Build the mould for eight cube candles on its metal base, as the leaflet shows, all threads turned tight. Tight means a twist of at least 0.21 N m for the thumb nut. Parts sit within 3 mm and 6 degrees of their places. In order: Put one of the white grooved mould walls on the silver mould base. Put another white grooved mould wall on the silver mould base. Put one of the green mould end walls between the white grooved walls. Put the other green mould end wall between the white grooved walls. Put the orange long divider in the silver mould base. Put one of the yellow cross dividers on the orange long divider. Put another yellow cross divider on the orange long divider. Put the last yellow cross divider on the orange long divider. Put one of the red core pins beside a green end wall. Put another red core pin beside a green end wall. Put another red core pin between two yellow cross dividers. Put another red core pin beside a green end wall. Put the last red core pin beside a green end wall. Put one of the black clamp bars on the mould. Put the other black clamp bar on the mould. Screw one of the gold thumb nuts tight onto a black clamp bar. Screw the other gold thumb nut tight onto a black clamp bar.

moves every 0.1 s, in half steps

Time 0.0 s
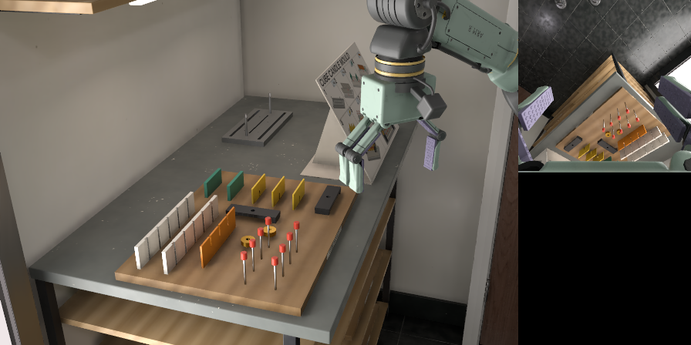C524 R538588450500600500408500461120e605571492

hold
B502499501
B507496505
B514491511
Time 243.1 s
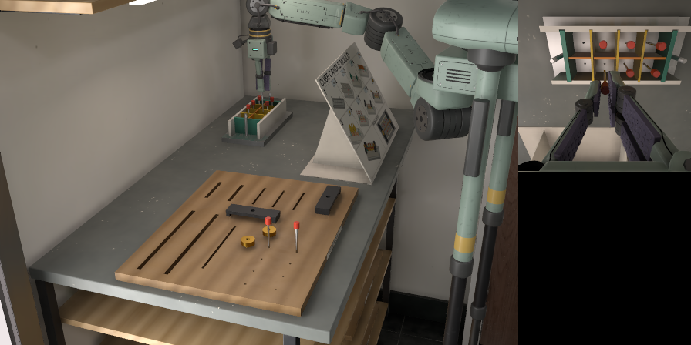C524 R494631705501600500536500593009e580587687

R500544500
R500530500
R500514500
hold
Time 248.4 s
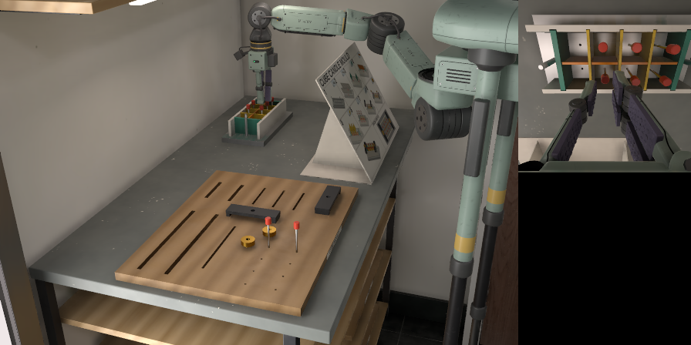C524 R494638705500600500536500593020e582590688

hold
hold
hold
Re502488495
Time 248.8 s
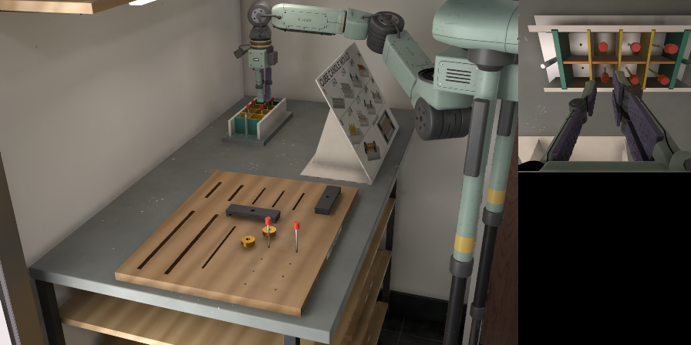C524 R494637705500600500536500593020e582589688

Re499466485
Re498454479
Re496452475
Re495454473
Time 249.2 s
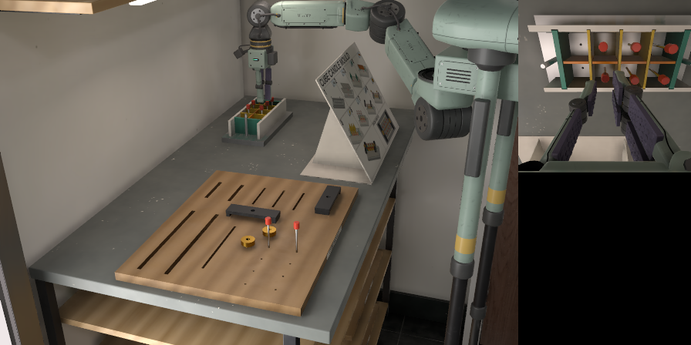C524 R494637705500600500536500593020e582581684

Re495466478
hold
hold
hold
B499502503
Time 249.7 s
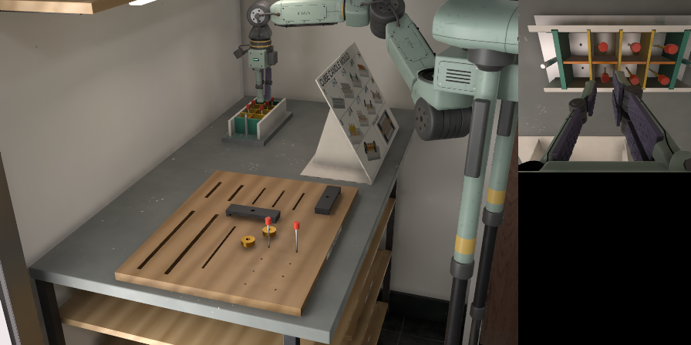C524 R494637705500600500536500593020e581576681

B498506510
B495513521
B493521533
B490527543
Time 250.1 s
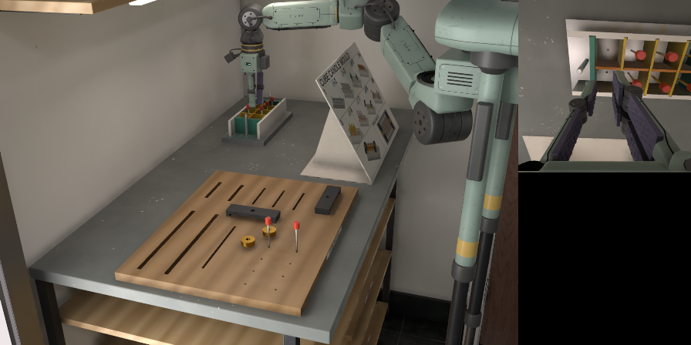C524 R488637694500600500532500595020e574577672

B488532550
B486535556
B485537560
B484539563
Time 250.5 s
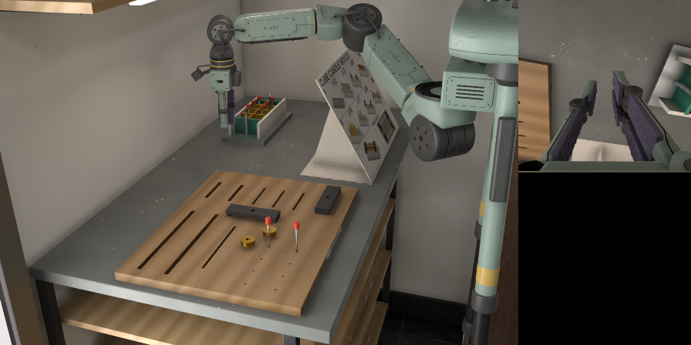C524 R468637652500600500517500599020e556577642

B484539563
B485537560
B487534556
B489530549
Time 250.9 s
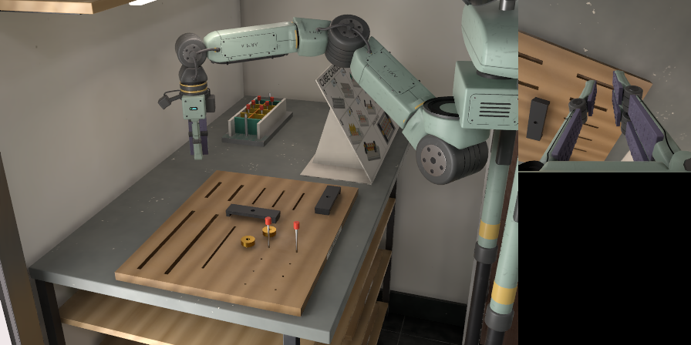C524 R454637599500600500498500600020e543576606

B490525540
B492520532
B495513521
B498506510
